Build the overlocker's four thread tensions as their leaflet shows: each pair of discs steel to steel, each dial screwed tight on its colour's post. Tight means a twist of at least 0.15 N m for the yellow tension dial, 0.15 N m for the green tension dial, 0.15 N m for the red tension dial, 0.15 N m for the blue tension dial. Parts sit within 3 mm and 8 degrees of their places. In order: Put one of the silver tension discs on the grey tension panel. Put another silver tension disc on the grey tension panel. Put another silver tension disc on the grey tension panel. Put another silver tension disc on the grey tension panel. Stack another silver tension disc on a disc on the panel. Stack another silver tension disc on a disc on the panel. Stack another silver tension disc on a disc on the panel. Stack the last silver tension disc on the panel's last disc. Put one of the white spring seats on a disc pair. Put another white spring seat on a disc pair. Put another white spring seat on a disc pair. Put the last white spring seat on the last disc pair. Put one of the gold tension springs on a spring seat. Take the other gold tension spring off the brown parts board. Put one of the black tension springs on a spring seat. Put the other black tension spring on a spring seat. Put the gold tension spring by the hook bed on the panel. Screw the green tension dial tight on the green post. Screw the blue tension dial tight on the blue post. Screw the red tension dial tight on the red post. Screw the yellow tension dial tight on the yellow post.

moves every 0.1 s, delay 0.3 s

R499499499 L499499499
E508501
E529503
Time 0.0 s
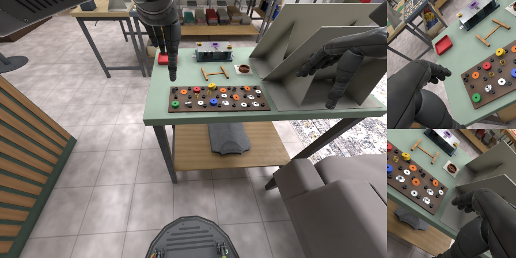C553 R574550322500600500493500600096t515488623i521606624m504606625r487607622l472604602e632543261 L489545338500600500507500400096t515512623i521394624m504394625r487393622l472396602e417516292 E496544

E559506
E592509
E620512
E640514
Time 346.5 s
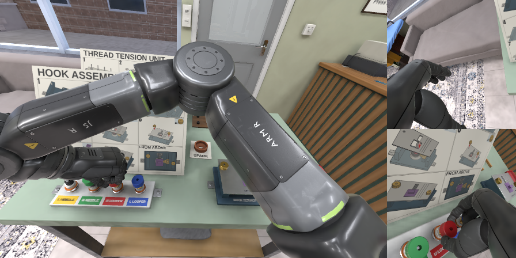C540 R457585300500600500588500547012t513528624i516566625m506544563r490541557l478541552e506522311 L379524260500600500548500412096t515512623i521394624m504394625r487393622l472396602e376532188 E471532

R501499498500518501500
R501499498499505501500
Rt513528490
hold
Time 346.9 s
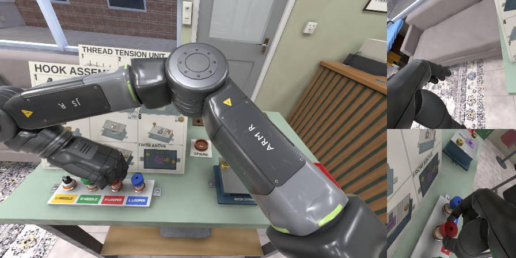C540 R458583300501600500600499493011t510529624i517565625m506545563r490542556l478542551e505523310 L380522259500600500548500412096t515512623i521394624m504394625r487393622l472396602e376531187 E471532

Rt507515496i501487496
R501498498t499500500i500499500
R501494498t500499500i500501500
R501488499t500498500i500501500e501489495
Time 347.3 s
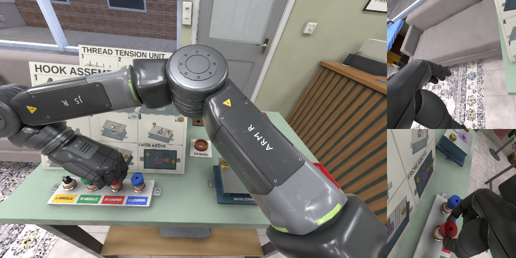C540 R458583300501600500599499489011t510529624i517565625m506545563r490543556l478542551e506523311 L379522259500600500548500412096t515512623i521394624m504394625r487393622l472396602e376531188 E471532

R507482502501498502500t500498500i500501500e507481496
R519479505501495503500t500498500i500502500e520478503
R534479511501492503500t502494500i499505500m500499504r500498503l500499503e534468504
R547478517501490504500t504495500m500499506r500497504e548458502
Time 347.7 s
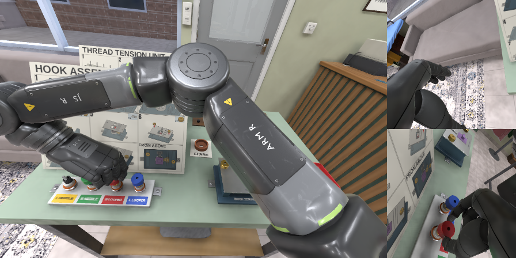C540 R458581300500600500599500489014t510527624i517567626m506545563r490543556l478542551e507520310 L379523260500600500548500412096t515512623i521394624m504394625r487393622l472396602e376531187 E471532

R555479520501489505500i498503500r500498506l501498506e559466506
R560481522501489505500t503499500m500500506r500499503l500499503e565470503
R562484523501489504500m500500506r500500502l500500503e568469493
R563485525502489504500r500500502l500500502e571479493
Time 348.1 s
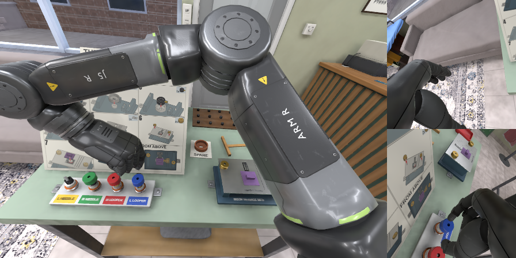C540 R473572306495600501600505501021t512521624i516572626m506544567r490541559l478541553e527505313 L379523260500600500548500412096t515512623i521394624m504394625r487393622l472396602e376532188 E471532

R563487527502489504500e574497499
R561491530502489504500m500500501r500500502e574510501
R561495535503489504500r500500502l501500501e574520499
R558499538504489503500r500500502e570531500
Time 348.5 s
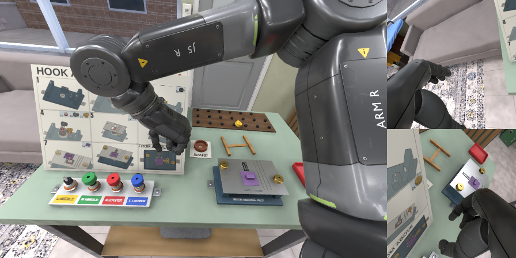C540 R498566316487599502598513518022t514521624i515572626m506544573r490540563l478540557e558497311 L379523260500600500548500412096t515512623i521394624m504394625r487393622l472396602e376532188 E471532

R554504542504489503500r500500502
R549509546504489504500l500499501
R545515550504490504500
R541519552505490503500
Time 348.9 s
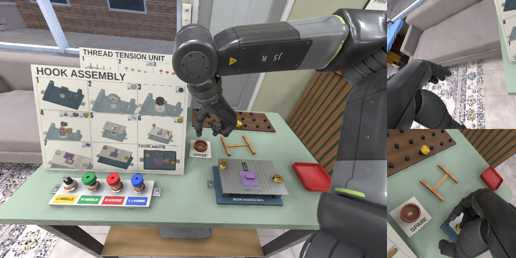C540 R523565331480598503592518535022t514521624i515572626m506543574r490540565l479540559e588510311 L379523260500600500548500412096t515512623i521394624m504394625r487393622l472396602e375532188 E471532

R540521553505489503500
R539522552505490504500
R540523550505490504500e524539489
R539521547506490504500e520536489
